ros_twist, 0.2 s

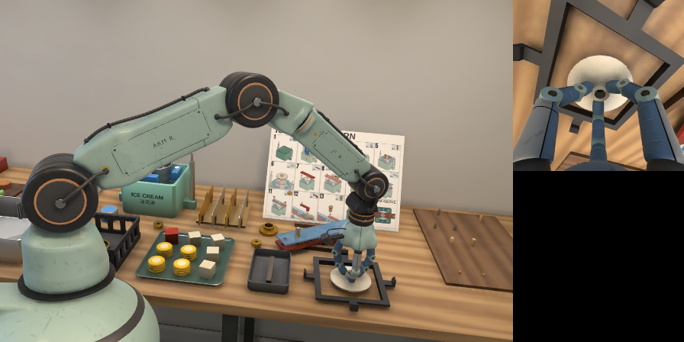R 152 -605 31, -1 0 -100, 98 -19 -1, 21, tips 0 -17 146, 17 10 146, -16 9 146. Base. Camera -745 -293 679, 92 -6 -39, -4 -100 5

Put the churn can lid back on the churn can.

twist: {linear: {x: 0.014, y: 0.023, z: 0.098}, angular: {x: 0.00, y: 0.00, z: 0.00}}
gripper: {position: 0.007}
thumb: {thumb_x: 0.000, thumb_y: 0.000, thumb_z: 0.000}
index: {index_x: 0.000, index_y: 0.000, index_z: 0.000}
middle: {middle_x: 0.000, middle_y: 0.000, middle_z: 0.000}
cmd_vel: {linear: {x: 0.000, y: 0.000}, angular: {z: 0.00}}
